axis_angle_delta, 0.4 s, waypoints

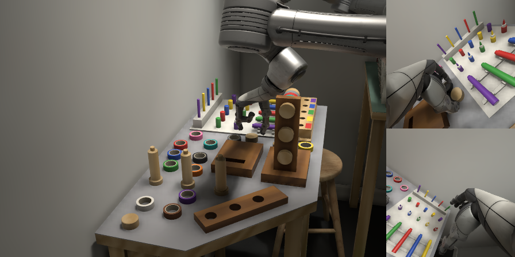R 546 -293 245, 0 0 -100, 100 0 0, 104, tips 9 -10 133, 25 112 135, 7 113 135, -11 113 131. L 527 -53 38, 1 0 -100, -98 17 -1, 35, tips 13 -15 134, 16 -87 136, 6 -47 81, -11 -43 71. Base. Camera 317 1044 558, 31 -85 -42, -95 -32 -5

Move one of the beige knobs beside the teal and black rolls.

right position: 0.0 0.0 0.0; rotation: -0.99 -0.04 0.11 0.1
left position: 0.0 0.0 -0.2; rotation: -0.72 0.10 0.69 0.2; gripper: 3.1; thumb: 0.1 -0.3 0.0; index: 0.0 0.5 0.0; middle: 0.0 0.0 0.0; ring: 0.0 0.0 0.0
base: 0.1 0.0 0.0
